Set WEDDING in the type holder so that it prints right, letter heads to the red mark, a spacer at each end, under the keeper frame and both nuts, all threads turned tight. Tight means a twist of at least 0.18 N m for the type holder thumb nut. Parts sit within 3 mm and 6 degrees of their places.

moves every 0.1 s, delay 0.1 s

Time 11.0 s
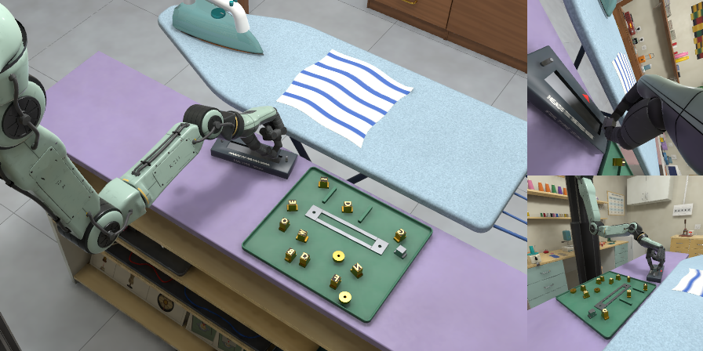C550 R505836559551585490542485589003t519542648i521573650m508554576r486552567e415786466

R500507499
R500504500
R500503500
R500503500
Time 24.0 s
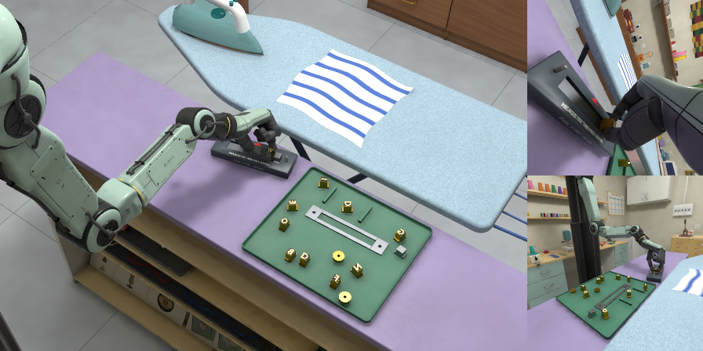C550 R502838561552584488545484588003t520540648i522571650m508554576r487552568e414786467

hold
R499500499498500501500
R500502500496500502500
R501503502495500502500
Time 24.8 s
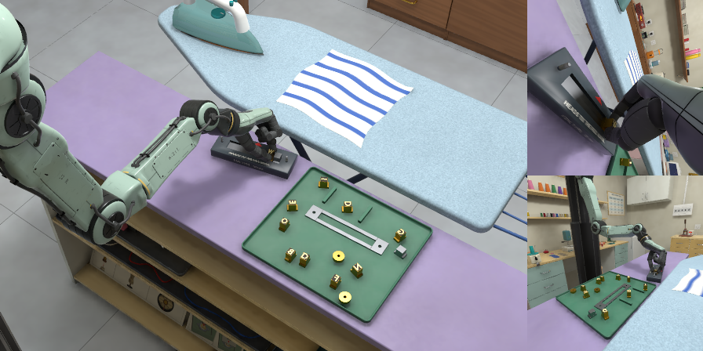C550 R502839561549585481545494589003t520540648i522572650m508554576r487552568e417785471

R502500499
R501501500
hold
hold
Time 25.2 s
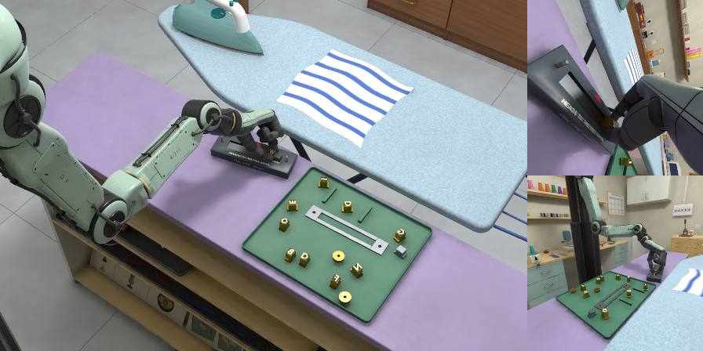C550 R503840561549585481545494589003t520540648i522571650m508554576r487552568e417785471

hold
R500500499t503513496i501487495
Rt501504499i500495499
Rt500499500i501500500
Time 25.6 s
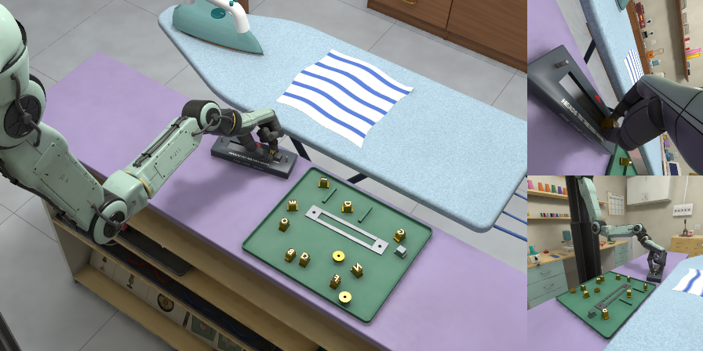C550 R503840561549585481545494589004t521540648i522572650m508554576r487552568e417785471

Ri501501500
Rt500499500
Ri500501500
Rt500497500i499503500
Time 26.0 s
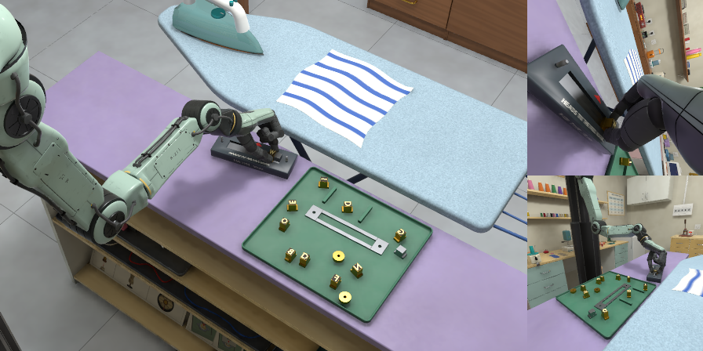C550 R503840560549585481545494589007t520538648i523574650m508554576r487552568e417785471

Rt500494500i499506500m500499504r500499503
Ri498505500m500499507r500497507
Rt499496500m500501508r500497508
R500498500m500500507r500498507
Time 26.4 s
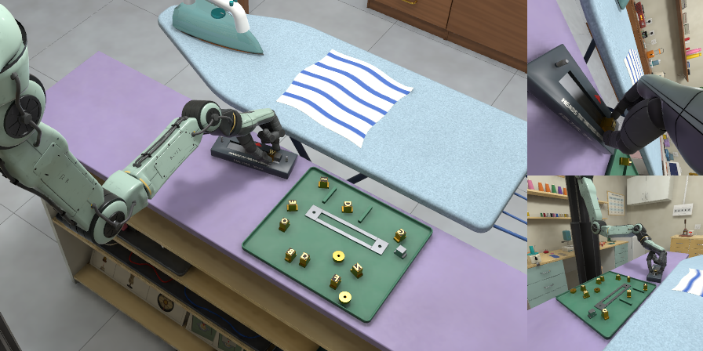C550 R503840560549585481545494589014t520533648i521579650m508553582r487549574e417785471

R500488500m500500506r500500505
R500477499m500499505
R501472495504502500500t500501500r500500502
R503474491508504501500
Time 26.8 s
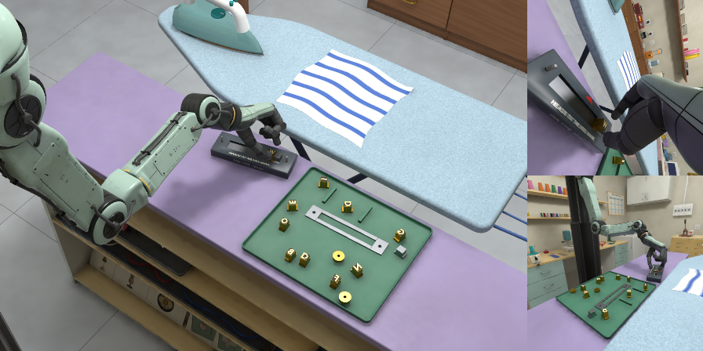C550 R503831560549585482546492588015t519532648i521580650m508552589r487548579e416785470

R505483486512506502500
R506491482515508502500
R505495481516509502500
R505495481516509502500
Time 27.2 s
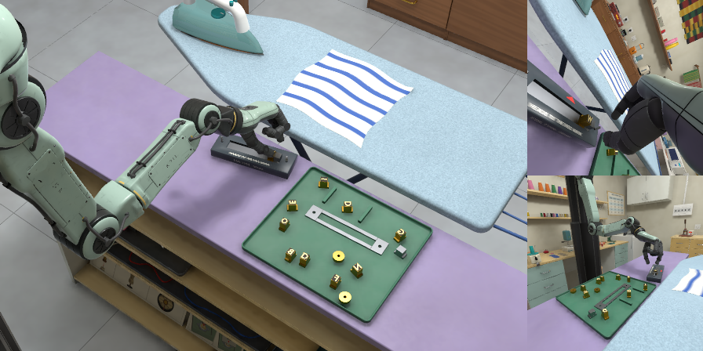C550 R505826553545589496556475579014t520533648i521580650m508552589r487548579e412787461

R506496481516509503500
R506496481516509503500
R505496481515509504500
R506497481515509505500
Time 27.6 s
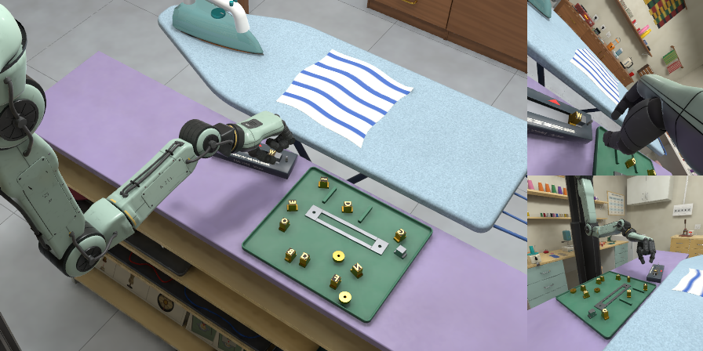C550 R507824545541590512567461563014t520533648i521580650m508552589r487548579e407789453

R506498481514509507500
R506500480513510508500
R506501481512510508500
R506502481512510509500
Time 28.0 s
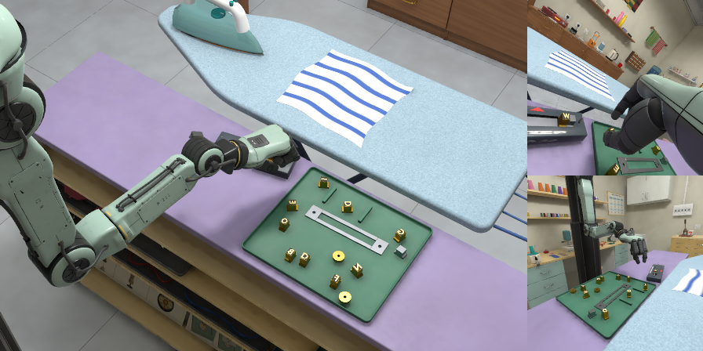C550 R509824537533591526580458543014t520533648i521580650m508552589r487548579e403789449

R507503481511510511500
R507504481510510512500
R507505481508510512500
R507506481507510513500
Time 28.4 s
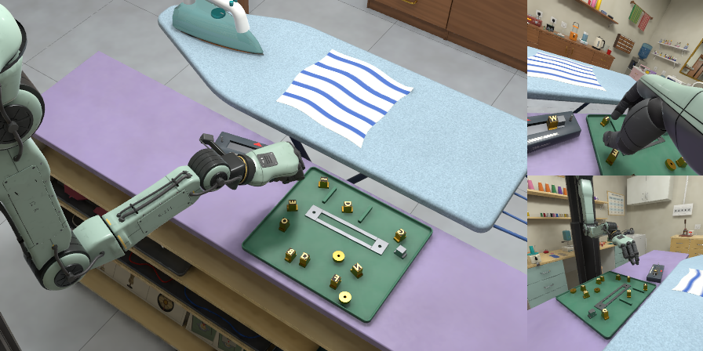C550 R512825529522590537592468524014t520533648i521580650m508552589r487548579e402789448

R507506481506510514500
R507506481506510514500
R507507481505510514500
R507508482505509515500
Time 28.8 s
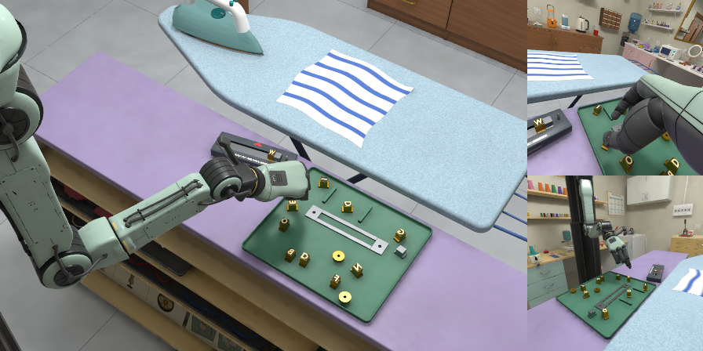C550 R514828521508590544599487507014t520533648i521580650m508552589r487548579e404789449

R506510484504508513500
R505513487502507510500
R503517493501504506500
R501519497
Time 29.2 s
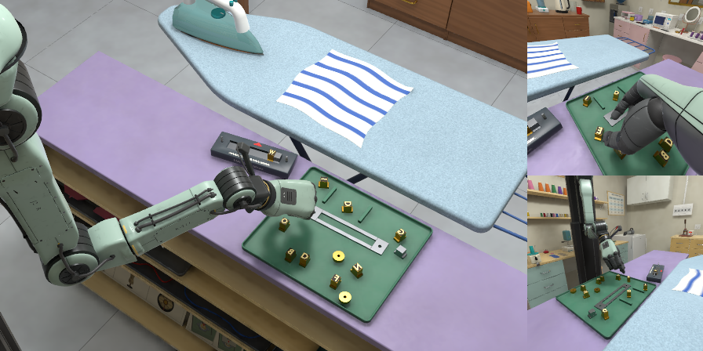C550 R516834516499588548600503497014t520533648i521580650m508552589r487548579e407789450

R499513499
R499505500
hold
hold
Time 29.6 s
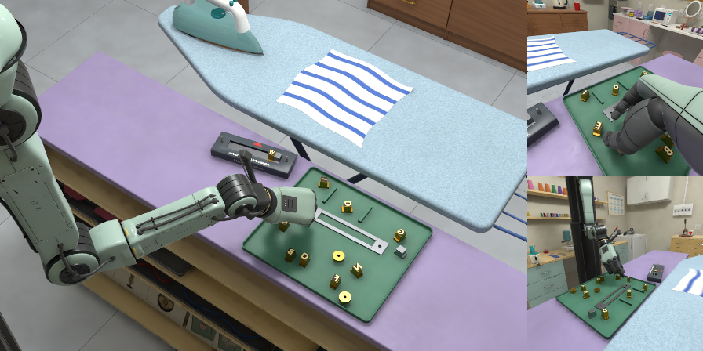C550 R515838516499588548600503497014t520533648i521580650m508552589r487548579e407789450

R500504505
R500508510
R500509512
R500509512
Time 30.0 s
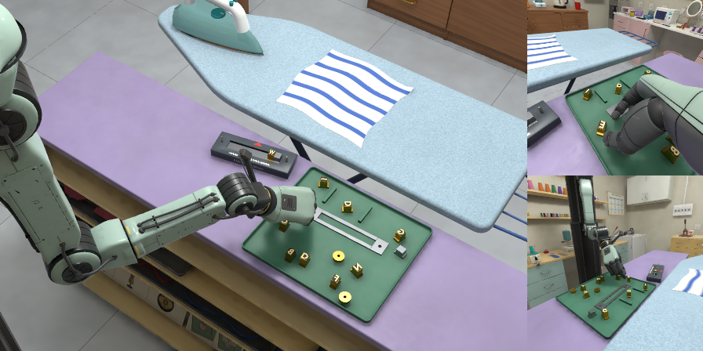C550 R515840519499588548600503497014t520533648i521580650m508552589r487548579e408789451

R499508511
R500506509
R500504505
hold
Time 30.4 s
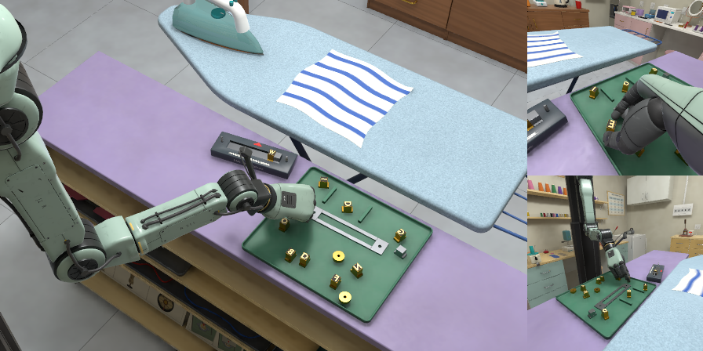C550 R515843523499588548600503497014t520533648i521580650m508552589r487548579e410788452

hold
Rt500501500i500498500
Rt500504500i500495500
Ri500495500
Rt500504500i501494500
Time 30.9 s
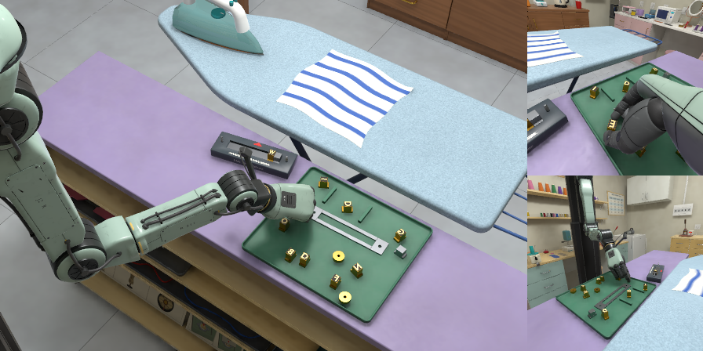C550 R515843523499588548600503497009t520536648i521576650m508552589r487548579e410788452

Rt500503500i501494500
Rt500503500i501494500
Rt500499500i500498499
Rt500506498i501492497m500500499r500500499
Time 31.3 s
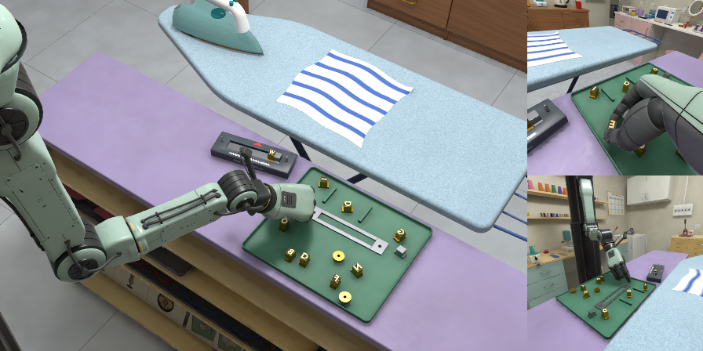C550 R515843523499588548600503497006t520537649i521572651m508552589r487548579e410788452

Rt501514496i502486495m500500496r500500497
Rt502519494i503482494r500500496
Rm500500496
Rm500500496r500500497
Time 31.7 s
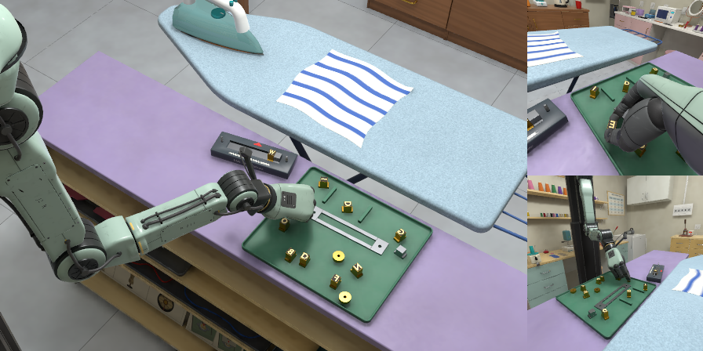C550 R515843523499588548600503497003t520539648i522570650m508553585r487548576e410788452

Rm500500496r500500497
Rm500500496r500500497
Rm500500496r500501497
R500497500r500501497
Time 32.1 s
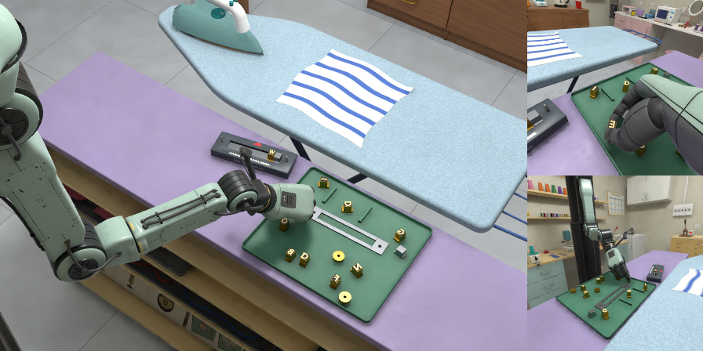C550 R515843523499588548600503497003t520539648i522570650m508553580r487548572e410788452

R500487500m500500497r500501497
R499477501
R498471504501497499500m500501498r500501498
R496471509502493498500
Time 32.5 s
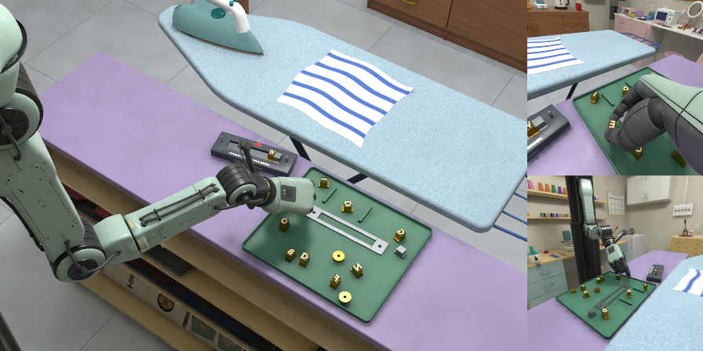C550 R515835524499588548600502499004t520539648i522570650m508553577r487550569e409789452

R494478515504488497500
R493485519505484496500r500502499
R492489520505483495500
R491490522506483495500
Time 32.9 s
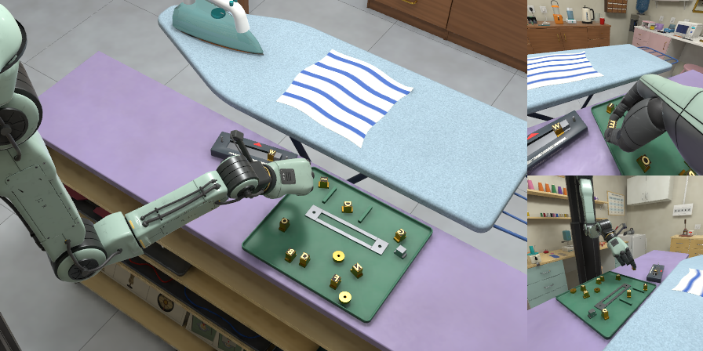C550 R512827532493585552598495520004t520539648i522570650m508554576r487552567e411788452

R491491522506483495500
R491492522504483495500
R492493523502482496500
R492496523501482497500
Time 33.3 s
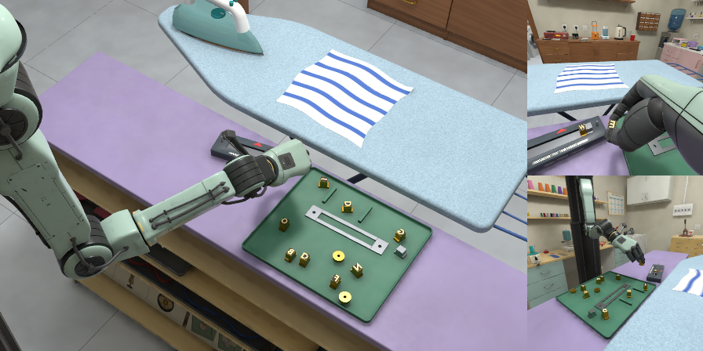C550 R507823542485583554589487545004t519539648i522570650m508554576r487552567e415788454

R492498523500482497500
R491500523498482498500
R492501522496482499500
R493502521495482500500
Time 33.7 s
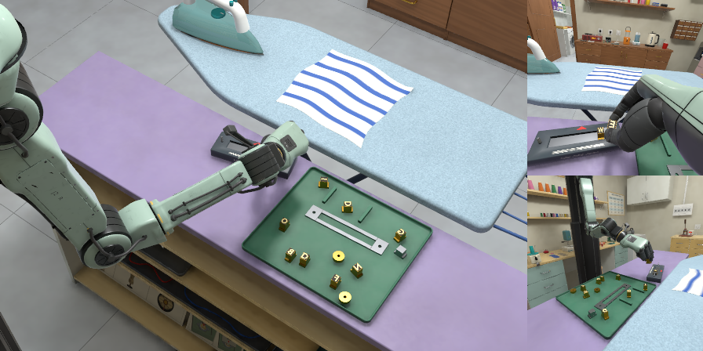C550 R503823552474585546573486567004t519539648i522570650m508554576r487552567e424786460

R493503522495482501500
R493503522496482501500
R494506518497485501500
R495510514498488502500
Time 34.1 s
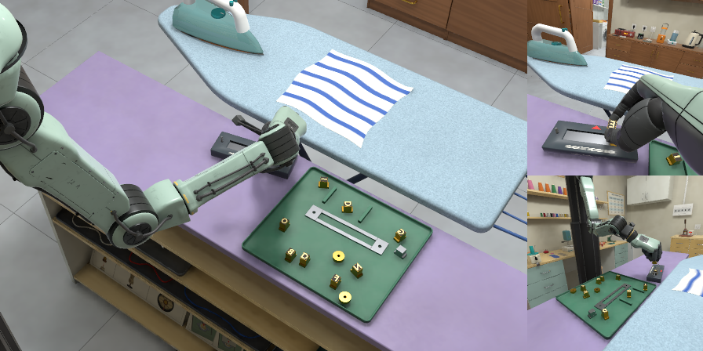C550 R500826560463587532553491585004t519539648i522570650m508554576r487552567e436781469

R497516508499493501500
R500518502
R500512499500500500500
Rt503518495
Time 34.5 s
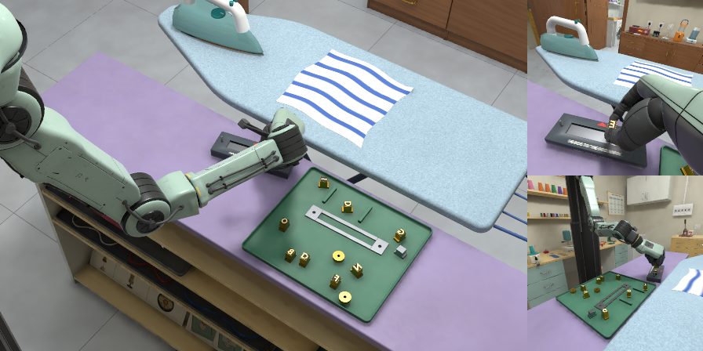C550 R499832562460587528547493588004t520539648i522570650m508554576r487552567e439779471

hold
R500500500
R500501500
R501504500
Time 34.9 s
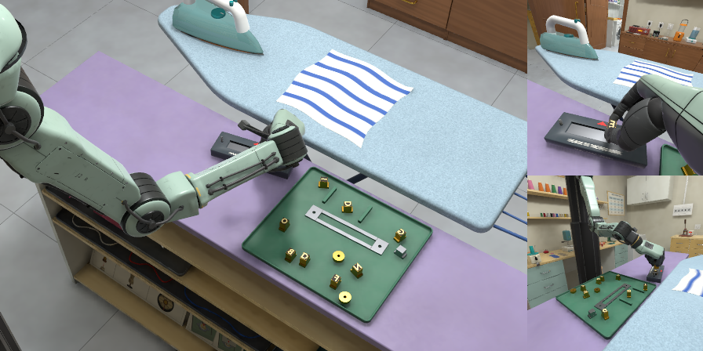C550 R499832562460587528547493588004t520540648i522571650m508554576r487552567e439779471

R502508499
R503509499
R502509499
R501507499
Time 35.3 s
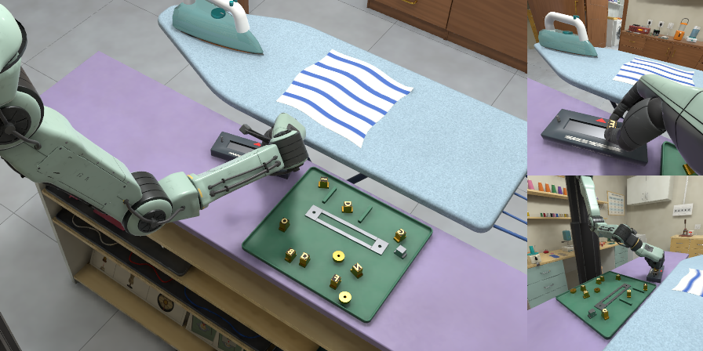C550 R500836562460587528547493588004t520540648i522571650m508554576r487552567e440778472

R501505500
R500503500501500500500
R499503500
R499502499
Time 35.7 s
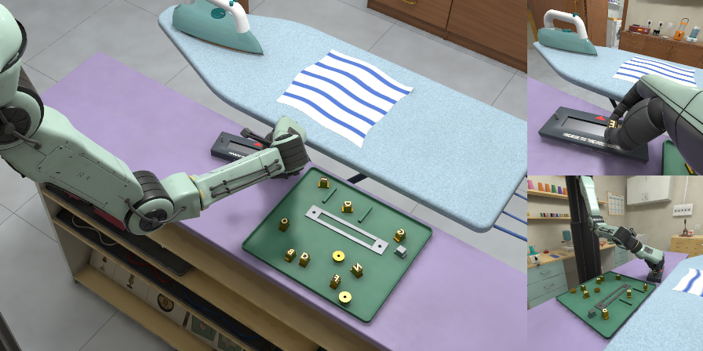C550 R500838562460587529547492588004t520540648i522571650m508554576r487552567e441778472

R500500499
R500500498499500501500
R499501499497500501500
R500502501496500501500
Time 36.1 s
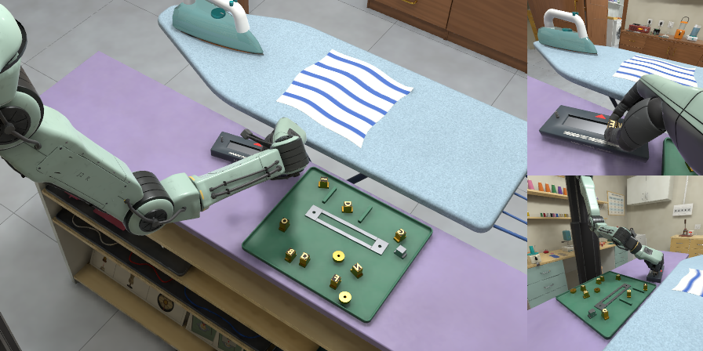C550 R500838561459587528547494588004t520540648i522571650m508554576r487552567e441778472

R501502502495500502500
R502502502494500502500
R503501502495500502500
R503500501
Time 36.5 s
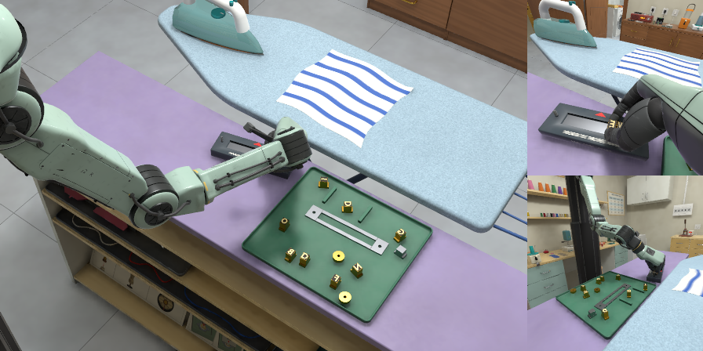C550 R500839562456587521547503588004t520540648i522571650m508554576r487552567e444776475

R503500499
R503500499
R502501500
R501501500
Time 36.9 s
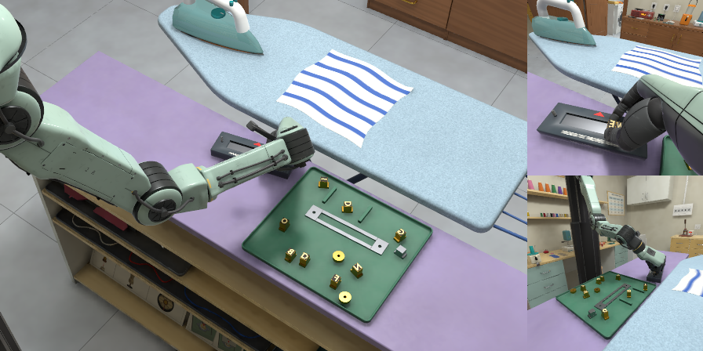C550 R501840562456587521547503588004t520539648i522570650m508554576r487552567e445775475

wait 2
Rt501509497i501491497
Rt500501500i500500501
Rt500499500i500501500
hold
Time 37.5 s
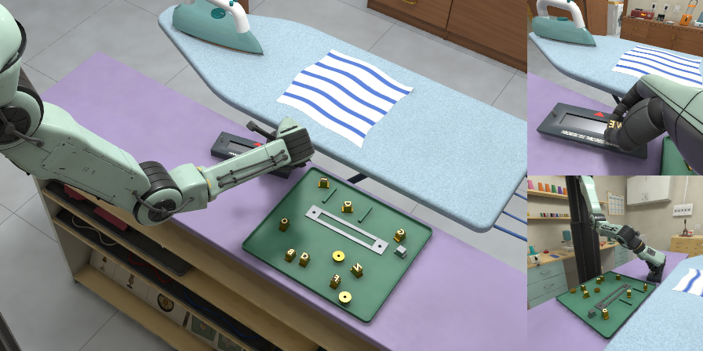C550 R501840562456587521547503588006t520538649i522572651m508554576r487552567e445775475

Rt500500499i500501499
Rt500499500
Rt500496500i499505500m500500501r500500501
Rt500494500i499507500m500499506r500498505
